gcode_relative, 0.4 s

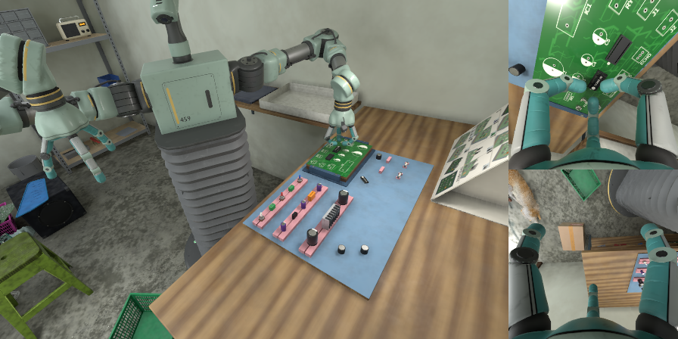R 354 -281 318, 0 0 -100, 0 100 0, 142, tips 0 -82 147, 71 41 147, -71 41 147. L 202 504 72, 0 0 -100, 5 -100 0, 23, tips 0 20 132, 17 -10 133, -17 -10 132. Base. Camera 955 -1 624, -79 16 -59, 28 95 -12

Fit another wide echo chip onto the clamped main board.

T2 G91 G1 X0.0 Y-0.7 Z3.7 A0.0 B0.0 C0.0 S23.7
